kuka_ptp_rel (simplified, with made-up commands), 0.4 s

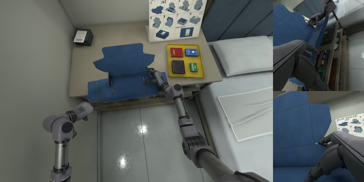R joints 11 7 74 102 -32 -52, 603 -131 843, 46 76 -45, 82 -17 55, 66, tips 18 -6 124, 26 107 124, 5 44 74, -11 40 66, -27 37 60. L joints -11 18 123 48 -76 -44, 392 228 857, 11 -8 -99, -56 82 -13, 72, tips 15 12 123, 26 -105 124, 5 -44 74, -11 -40 66, -27 -37 60. Torso joints 489. Base. Head -9 69. Camera 216 -8 1576, 36 -5 -93, -15 -99 0

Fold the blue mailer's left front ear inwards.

R: GRIP(75.2)
L: PTP_REL {A1 0.10, A2 -0.10, A3 -0.74, A4 0.37, A5 0.14, A6 -1.16}
L: GRIP(71.7)
